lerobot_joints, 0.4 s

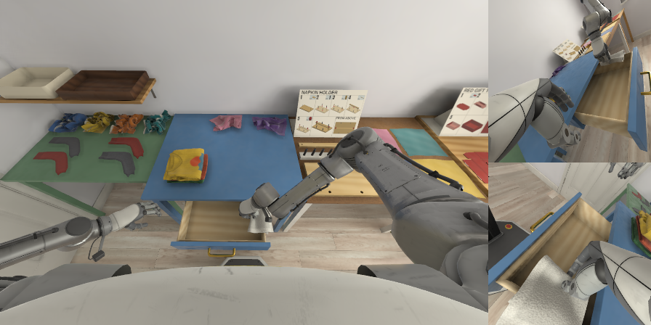R joints 64 28 -125 103 24 -29 41, 380 -37 768, 0 -28 -96, 0 96 -28, 0, tips 17 42 133, 17 63 134, 7 49 67, -12 46 60. L joints -19 82 -33 123 113 -3 -65, 333 392 882, 18 -18 -97, -68 69 -26, 50, tips 13 -18 134, 25 -84 135, 7 -84 135, -12 -84 132. Torso joints 888. Base. Head 0 54. Camera 127 3 1577, 59 0 -81, 0 -100 0
{"right_j1.pos": 63.5, "right_j2.pos": 28.1, "right_j3.pos": -124.9, "right_j4.pos": 103.2, "right_j5.pos": 23.5, "right_j6.pos": -28.8, "right_j7.pos": 41.2, "right_grip.pos": 0, "right_thumb_x.pos": 17.2, "right_thumb_y.pos": 41.6, "right_thumb_z.pos": 133.2, "right_index_x.pos": 17.1, "right_index_y.pos": 63.2, "right_index_z.pos": 134.2, "right_middle_x.pos": 7.5, "right_middle_y.pos": 48.7, "right_middle_z.pos": 67.3, "right_ring_x.pos": -11.5, "right_ring_y.pos": 46.2, "right_ring_z.pos": 60.1, "left_j1.pos": -19.3, "left_j2.pos": 82.5, "left_j3.pos": -32.8, "left_j4.pos": 122.7, "left_j5.pos": 113.0, "left_j6.pos": -3.4, "left_j7.pos": -65.2, "left_grip.pos": 48, "left_thumb_x.pos": 13.2, "left_thumb_y.pos": -18.1, "left_thumb_z.pos": 134.0, "left_index_x.pos": 25.0, "left_index_y.pos": -83.7, "left_index_z.pos": 135.4, "left_middle_x.pos": 6.6, "left_middle_y.pos": -83.9, "left_middle_z.pos": 135.5, "left_ring_x.pos": -11.7, "left_ring_y.pos": -84.3, "left_ring_z.pos": 131.7, "t1.pos": 888.4, "forward.pos": 0.0, "left.pos": 0.0, "turn_left.pos": 0.0, "pan.pos": 0.1, "tilt.pos": 54.0}

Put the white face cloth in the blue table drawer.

{"right_j1.pos": 63.5, "right_j2.pos": 24.6, "right_j3.pos": -125.5, "right_j4.pos": 100.3, "right_j5.pos": 25.9, "right_j6.pos": -29.8, "right_j7.pos": 41.1, "right_grip.pos": 0, "right_thumb_x.pos": 18.1, "right_thumb_y.pos": 55.1, "right_thumb_z.pos": 128.1, "right_index_x.pos": 19.1, "right_index_y.pos": 50.8, "right_index_z.pos": 130.1, "right_middle_x.pos": 7.4, "right_middle_y.pos": 48.0, "right_middle_z.pos": 68.0, "right_ring_x.pos": -11.6, "right_ring_y.pos": 45.8, "right_ring_z.pos": 60.6, "left_j1.pos": -19.4, "left_j2.pos": 82.4, "left_j3.pos": -32.7, "left_j4.pos": 122.6, "left_j5.pos": 113.0, "left_j6.pos": -3.5, "left_j7.pos": -65.2, "left_grip.pos": 48, "left_thumb_x.pos": 13.4, "left_thumb_y.pos": -18.2, "left_thumb_z.pos": 134.0, "left_index_x.pos": 25.0, "left_index_y.pos": -83.9, "left_index_z.pos": 135.4, "left_middle_x.pos": 6.5, "left_middle_y.pos": -84.0, "left_middle_z.pos": 135.5, "left_ring_x.pos": -11.6, "left_ring_y.pos": -84.1, "left_ring_z.pos": 131.7, "t1.pos": 888.3, "forward.pos": -0.1, "left.pos": 0.0, "turn_left.pos": 0.0, "pan.pos": 0.0, "tilt.pos": 54.0}
